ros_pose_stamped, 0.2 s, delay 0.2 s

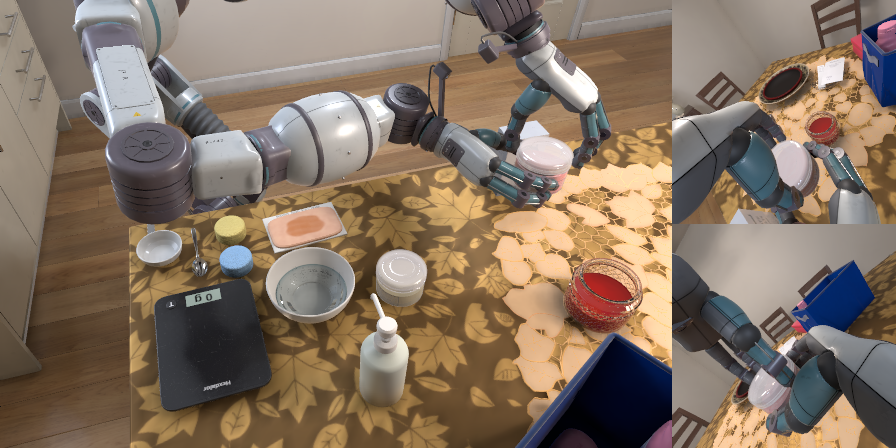R 953 -127 193, 84 47 -26, 49 -87 2, 77, tips 21 8 153, 29 105 155, 5 105 155. L 958 -122 236, 0 0 -100, -99 -12 0, 83, tips 22 -6 153, 30 -110 154, 6 -110 155. Camera 1009 -897 768, -36 61 -71, 87 49 -1
right_pose: {position: {x: 0.9535, y: -0.1274, z: 0.1926}, orientation: {x: -0.767, y: -0.207, z: -0.590, w: 0.145}}
right_gripper: {position: 0.0767}
right_thumb: {thumb_x: 0.0206, thumb_y: 0.0076, thumb_z: 0.1531}
right_index: {index_x: 0.0289, index_y: 0.1045, index_z: 0.1547}
right_middle: {middle_x: 0.0053, middle_y: 0.1049, middle_z: 0.1546}
left_pose: {position: {x: 0.9581, y: -0.1225, z: 0.2357}, orientation: {x: -0.750, y: 0.662, z: 0.000, w: 0.001}}
left_gripper: {position: 0.0831}
left_thumb: {thumb_x: 0.0221, thumb_y: -0.0061, thumb_z: 0.1534}
left_index: {index_x: 0.0300, index_y: -0.1096, index_z: 0.1545}
left_middle: {middle_x: 0.0057, middle_y: -0.1095, middle_z: 0.1545}

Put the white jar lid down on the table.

right_pose: {position: {x: 0.9529, y: -0.1283, z: 0.1944}, orientation: {x: -0.767, y: -0.204, z: -0.590, w: 0.145}}
right_gripper: {position: 0.0617}
right_thumb: {thumb_x: 0.0250, thumb_y: 0.0497, thumb_z: 0.1470}
right_index: {index_x: 0.0290, index_y: 0.0785, index_z: 0.1514}
right_middle: {middle_x: 0.0061, middle_y: 0.0891, middle_z: 0.1516}
left_pose: {position: {x: 0.9572, y: -0.1221, z: 0.2380}, orientation: {x: -0.920, y: 0.391, z: 0.000, w: 0.003}}
left_gripper: {position: 0.0683}
left_thumb: {thumb_x: 0.0226, thumb_y: -0.0143, thumb_z: 0.1539}
left_index: {index_x: 0.0290, index_y: -0.1027, index_z: 0.1545}
left_middle: {middle_x: 0.0057, middle_y: -0.1071, middle_z: 0.1545}
